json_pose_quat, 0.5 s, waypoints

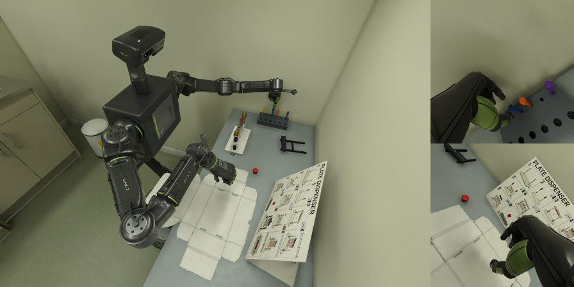R 414 -104 172, 0 0 -100, 94 33 0, 28, tips 15 17 124, 15 76 125, 6 43 74, -10 40 66, -21 39 59. L 548 596 122, -1 0 -100, -3 -100 0, 14, tips 15 -26 124, 15 -68 126, 6 -43 74, -10 -41 66, -21 -39 60. Base. Camera 524 -580 897, -22 66 -72, 95 32 1
{"right": {"position": [0.414, -0.104, 0.172], "rotation": [0.001, -0.577, -0.817, 0.001], "gripper": 0.028, "thumb": [0.015, 0.017, 0.124], "index": [0.015, 0.076, 0.125], "middle": [0.006, 0.043, 0.074], "ring": [-0.010, 0.040, 0.066], "little": [-0.021, 0.039, 0.059]}, "left": {"position": [0.548, 0.596, 0.122], "rotation": [0.001, 1.000, -0.013, -0.003], "gripper": 0.014, "thumb": [0.015, -0.026, 0.124], "index": [0.015, -0.068, 0.126], "middle": [0.006, -0.043, 0.074], "ring": [-0.010, -0.041, 0.066], "little": [-0.021, -0.039, 0.060]}, "base": [0.000, 0.000, 0.000]}

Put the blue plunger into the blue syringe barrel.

{"right": {"gripper": 0.027, "thumb": [0.015, 0.016, 0.124], "index": [0.015, 0.077, 0.125]}, "left": {"position": [0.549, 0.596, 0.103], "rotation": [0.000, 1.000, -0.013, -0.002], "gripper": 0.013, "thumb": [0.015, -0.028, 0.124], "index": [0.015, -0.064, 0.126]}}
